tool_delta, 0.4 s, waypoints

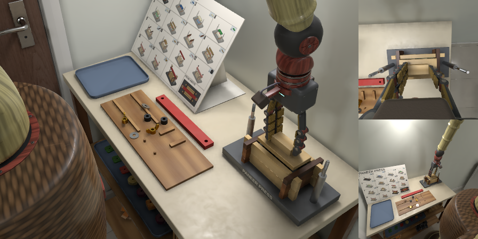R 242 603 629, 12 99 7, 55 0 -84, 59. Camera 732, 0 66 75, 100 0 0

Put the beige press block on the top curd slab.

R498500511500500500493
